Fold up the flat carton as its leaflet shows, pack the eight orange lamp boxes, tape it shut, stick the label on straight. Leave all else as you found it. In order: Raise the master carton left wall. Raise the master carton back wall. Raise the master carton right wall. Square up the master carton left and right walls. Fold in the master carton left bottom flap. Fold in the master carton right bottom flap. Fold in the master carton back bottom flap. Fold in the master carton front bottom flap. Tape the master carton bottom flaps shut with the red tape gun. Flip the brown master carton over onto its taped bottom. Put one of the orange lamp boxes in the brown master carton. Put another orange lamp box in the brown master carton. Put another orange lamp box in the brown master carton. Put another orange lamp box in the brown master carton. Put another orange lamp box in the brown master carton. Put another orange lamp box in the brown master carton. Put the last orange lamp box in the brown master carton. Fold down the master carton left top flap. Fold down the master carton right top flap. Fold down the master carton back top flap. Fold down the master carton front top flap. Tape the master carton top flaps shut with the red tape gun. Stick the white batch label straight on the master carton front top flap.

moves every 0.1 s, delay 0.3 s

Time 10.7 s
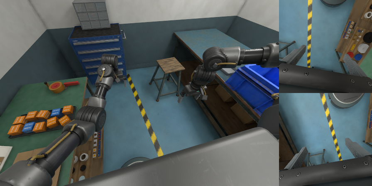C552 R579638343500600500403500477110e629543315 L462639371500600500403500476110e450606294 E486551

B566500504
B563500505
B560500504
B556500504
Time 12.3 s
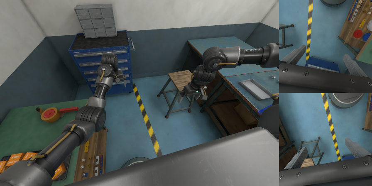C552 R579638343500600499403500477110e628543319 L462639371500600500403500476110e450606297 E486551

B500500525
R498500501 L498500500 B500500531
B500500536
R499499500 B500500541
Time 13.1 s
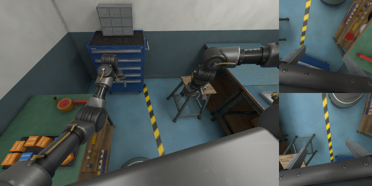C552 R578638343500600500403500477110e630543318 L461638371500600500403500476110e450607299 E486551

B500500565
L499500500 B500500570
B500500573
R499499499 B500500577
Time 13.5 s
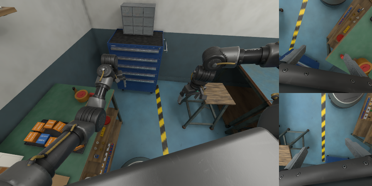C552 R578638343500600500403500477110e630543316 L461639371500600500403500476110e451607299 E486551

B500500579
L499500500 B500500581
B500500583
B500500585
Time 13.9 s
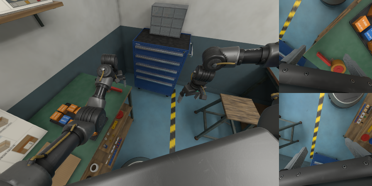C552 R578638343500600500403500477110e628543320 L461639371500600500403500476110e449607297 E486551

L499499499 B500500586
B500500587
B500500586
B500500587
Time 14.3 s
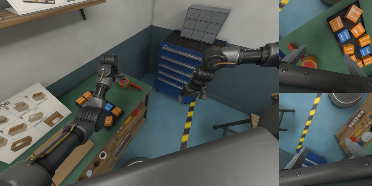C552 R578638343500600500403500477110e631543315 L461639371500600500403500476110e451607299 E486551

B500500585
B501500585
B500500584
B500500581
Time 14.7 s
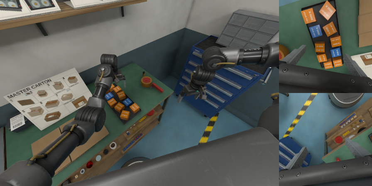C552 R578638343500600499403500477110e631543316 L461639371500600500403500476110e451607299 E486551

B500500579
B500500577
B500500573
B500500568
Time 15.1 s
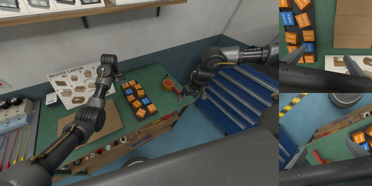C552 R578638343500600499403500477110e631543316 L461639371500600500403500476110e451607299 E486551

B500500566
L501500500 B500500560
B500500556
R501500499 B500500552
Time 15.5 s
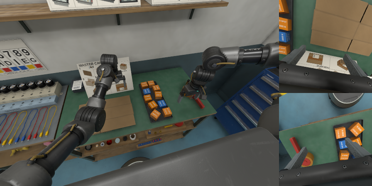C552 R578638343500600499403500477110e630543317 L461639371500600500403500476110e451607299 E486551

L501499499 B500500547
B500500542
B500500536
B500500530
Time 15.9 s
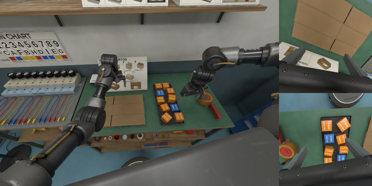C552 R578638343500600500403500477110e630543317 L461639371500600500403500476110e451607299 E486551

L501500500 B500500524
B500500519
R501500499 B500500513
L501499500 B500500506
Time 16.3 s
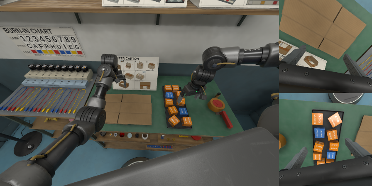C552 R579638343500600500403500477110e628543320 L461639371500600500403500476110e449607298 E486551

hold
R501500500
hold
hold
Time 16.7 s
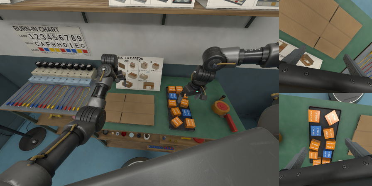C552 R579638343500600500403500477110e628543319 L462639371500600500403500476110e450607298 E486551

hold
E502499
E515492
E532484
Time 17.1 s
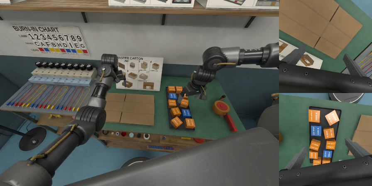C552 R579638343500600500403500477110e628543319 L462638371500600500403500476110e449606298 E486551

E540479
E531484
hold
hold
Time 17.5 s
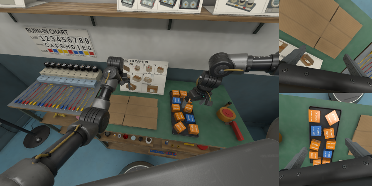C550 R587639336500600500401500484110e634544309 L472639373500600500401500483110e454607301 E490549

hold
hold
hold
hold
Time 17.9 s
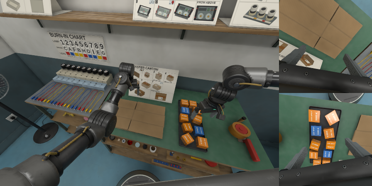C548 R595639328500600500400500492110e641545297 L484640375500600500400500492110e460608304 E495547

B499500501
B495500509
B486500522
B475499537
R497498497 L497498497 B465498551
R497497497 B458498562
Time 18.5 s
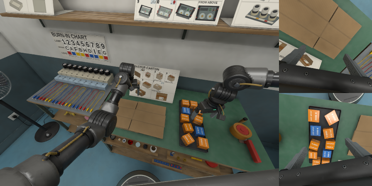C548 R595640328500600499400500492110e641545296 L484640374500600500400500492110e461608304 E495547

L497498496 B454497567
B452497571
L500500500 B453497570
B455497565
